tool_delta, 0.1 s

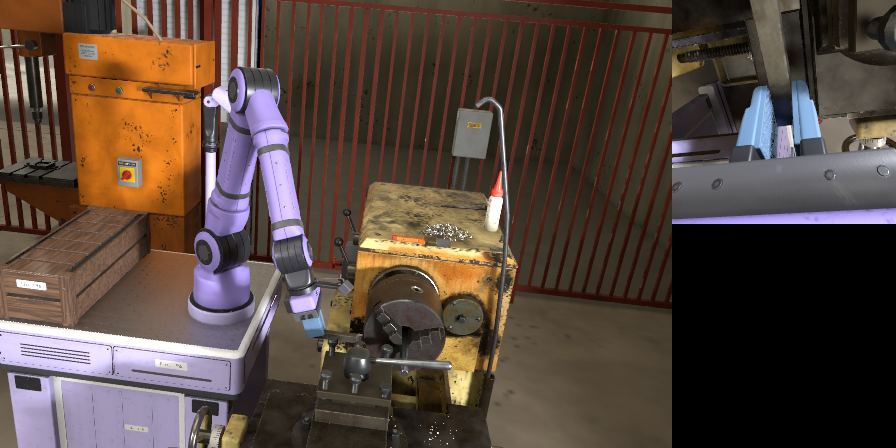R 9 693 1151, 33 94 -3, -9 0 -100, 16. Camera 1810, 3 35 93, 100 -8 0

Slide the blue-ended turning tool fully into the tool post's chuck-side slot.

R497504508500500501484
